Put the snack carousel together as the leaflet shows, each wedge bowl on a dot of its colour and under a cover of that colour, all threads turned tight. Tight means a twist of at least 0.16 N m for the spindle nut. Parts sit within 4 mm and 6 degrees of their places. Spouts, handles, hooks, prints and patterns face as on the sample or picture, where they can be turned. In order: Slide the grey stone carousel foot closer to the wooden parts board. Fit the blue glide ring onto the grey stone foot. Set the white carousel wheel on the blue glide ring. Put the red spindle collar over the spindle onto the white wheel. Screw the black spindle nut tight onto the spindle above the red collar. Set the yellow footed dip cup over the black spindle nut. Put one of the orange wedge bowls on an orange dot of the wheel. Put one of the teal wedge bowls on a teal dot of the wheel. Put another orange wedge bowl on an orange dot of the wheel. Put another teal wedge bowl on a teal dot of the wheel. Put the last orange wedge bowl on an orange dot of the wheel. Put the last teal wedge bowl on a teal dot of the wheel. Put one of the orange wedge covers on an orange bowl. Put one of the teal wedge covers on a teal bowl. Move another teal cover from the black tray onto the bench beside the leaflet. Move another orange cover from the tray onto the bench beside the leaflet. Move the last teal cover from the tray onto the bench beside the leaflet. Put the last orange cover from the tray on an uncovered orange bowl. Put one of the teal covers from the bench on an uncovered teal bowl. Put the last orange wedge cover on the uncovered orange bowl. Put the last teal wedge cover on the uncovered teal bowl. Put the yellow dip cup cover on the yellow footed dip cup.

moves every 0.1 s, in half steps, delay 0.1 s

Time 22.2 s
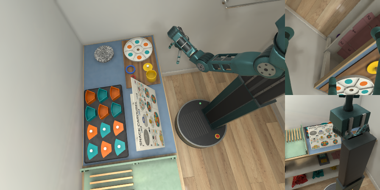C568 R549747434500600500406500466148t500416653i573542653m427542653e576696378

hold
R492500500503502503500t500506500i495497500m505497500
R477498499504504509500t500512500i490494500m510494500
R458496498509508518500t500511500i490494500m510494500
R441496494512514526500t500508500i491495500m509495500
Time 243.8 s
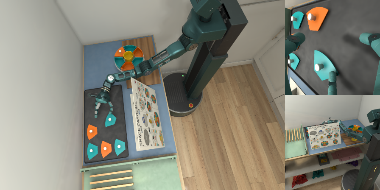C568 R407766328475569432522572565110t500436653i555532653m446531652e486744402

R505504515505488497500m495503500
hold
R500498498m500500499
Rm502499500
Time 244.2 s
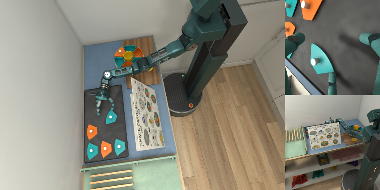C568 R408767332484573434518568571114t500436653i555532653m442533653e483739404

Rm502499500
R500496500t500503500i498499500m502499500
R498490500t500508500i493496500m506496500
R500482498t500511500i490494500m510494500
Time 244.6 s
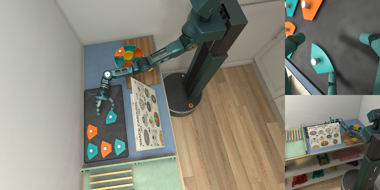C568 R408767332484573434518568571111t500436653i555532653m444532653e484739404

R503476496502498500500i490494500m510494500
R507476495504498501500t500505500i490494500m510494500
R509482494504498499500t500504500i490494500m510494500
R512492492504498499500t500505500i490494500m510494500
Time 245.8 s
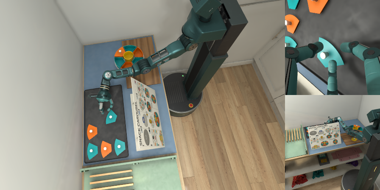C568 R414762329487579440515562577036t500473653i522513653m477513653e485739401

R510500492504498499500t500502500
R511502494506498499500
R512500492506496499500
R512502492506496501500
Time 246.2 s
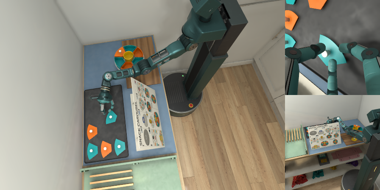C568 R416762327488581442514559580031t500476653i520512653m479512653e485738399

R512500492504498501500
R512502492504498499500
R510500492506496499500
R512500492506496499500
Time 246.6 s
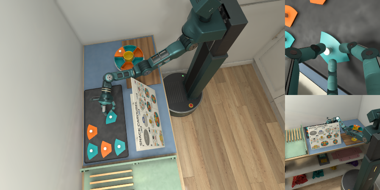C568 R419763325490583445512556582031t500476652i520512653m479512653e486738398

R512500492504498499500
R512504492504498499500
R512502492506496501500
R512502492506496501500
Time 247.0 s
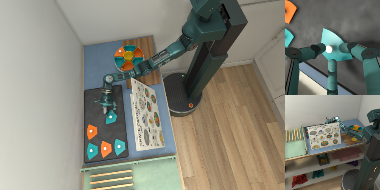C568 R421763324491585448511553584031t500476652i520512653m479512653e486737396

R509502494504498499500
R509504494504498499500
R507506495
R505508497
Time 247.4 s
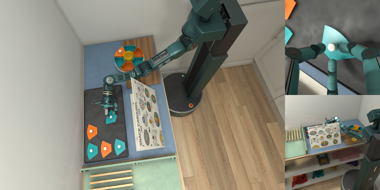C568 R423764323492587451509549587031t500476652i520512653m479512653e487737394

R502508498502500500500
hold
hold
hold
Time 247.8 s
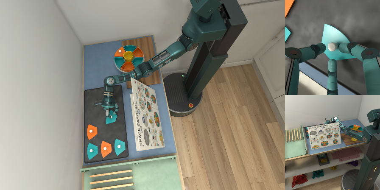C568 R424765322492588452508548587031t500476652i520512653m479512653e487737394

R498506498
R497514493
R498522489
R498524487t500503500i497498500m503498500
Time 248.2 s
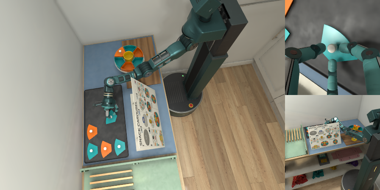C568 R423767321492588452508548587031t500476652i520512653m479512653e487737393

R498520489t500505500i495497500m505497500
R500512492498500500500t500505500m505497500
R499506496t500505500i495497500m505497500
Rt500505500i495497500m505497500
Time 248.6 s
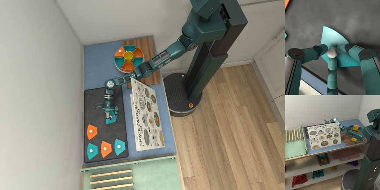C568 R423770319493587452508549587020t500481653i516509653m484509653e487736392

Rt500500499i499500500m505497500
Rt500503499i496498498m503498499
Rt500506497i492495495m506496496
Rt500510496i488493493m510494494
R500502500t500507497i491495496m507496496
hold
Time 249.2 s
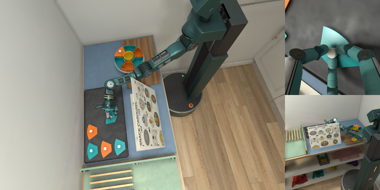C568 R423771319492587452508549587016t500483652i514508653m486508652e487735392

Ri492495496
R500494500i492495496e500492500
R500480500e500478500
R500462500e500462500
R500448500e500452500
R502440500e498448500
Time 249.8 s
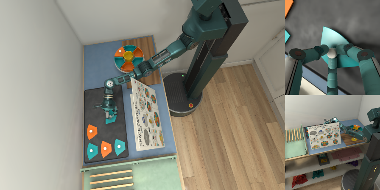C568 R423767319493587452509549587016t500483652i514508653m486508652e487731392

R500444500e500450500
R500450500e500452500
R500452500e500452500
R500452500e500452500
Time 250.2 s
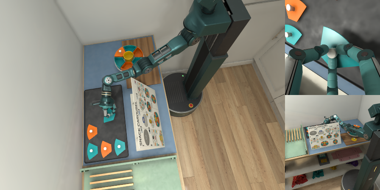C568 R423755319493587452508549587016t500483652i514508653m486508652e487721392

R500454500e500452500
R500454500e500454500
R500460502e500456500
R500472502i492494496m507495496e500464500
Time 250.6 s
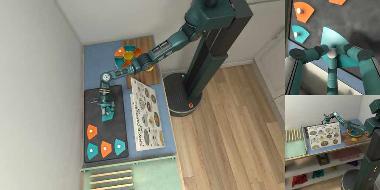C568 R423745319492587452508549587016t500483652i514508653m486508652e487711392

Ri492494496m507495496
Ri492494496m507495496
Ri492494496m507495496
R500496500i492494496m507495496
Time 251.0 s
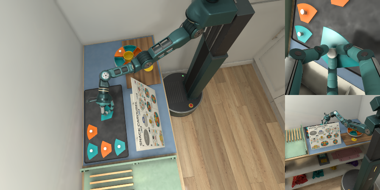C568 R423742319493587452509549587016t500483652i514508653m486508652e487706393

Ri492494496m506495496
R502498502i492494496m506495496
R503496515500502500500i492494495m506495496
R503494533502506500500i493493496m506495497
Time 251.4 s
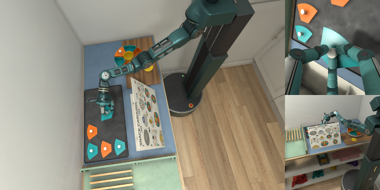C568 R423742319493587452508549587016t500483652i514508653m486508652e487707393

R511494557502512500500i493493496m506495497
R519494575500516500500i493494496m506495497
R524496591500518500500t500507497i492493496m507495496
R526496603502520500500t500508497i491492495m508494496
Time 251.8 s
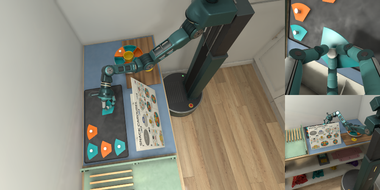C568 R425741330489588453515548586016t500483652i514508653m486508652e491721398

R528496612502524500500t500509496i490492494m509493495
R528496614502526500500i489491494m510493495
R528496614502526500500i489491494m510493495
R528496614502526500500t500509496i490491494m509493495
